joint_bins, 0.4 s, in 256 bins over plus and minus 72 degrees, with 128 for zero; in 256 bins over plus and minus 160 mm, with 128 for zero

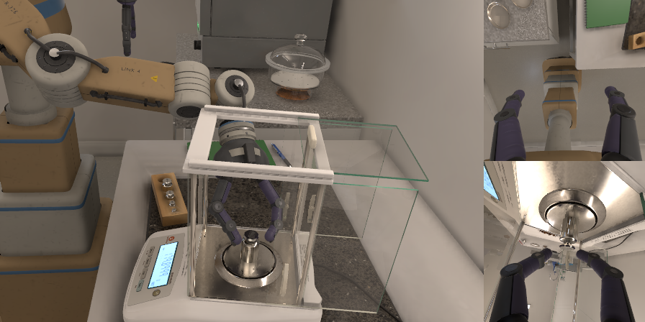R joints 50 38 -37 54 -10 -84 -2, 512 -641 135, 10 -76 -64, 97 23 -12, 39, tips 0 -28 145, 0 27 146. L joints 113 -16 -90 88 -84 22 -74, 282 -37 250, 0 0 -100, 0 -100 0, 126, tips 0 75 146, 0 -74 147. Torso joints 596. Camera 405 -1136 568, 14 85 -52, 99 -12 7

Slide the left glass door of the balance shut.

134 128 124 126 117 121 114 79 128 128 128 128 128 128 128 128 128 128 128 128 128 255 128 128 128 128 128 128 128
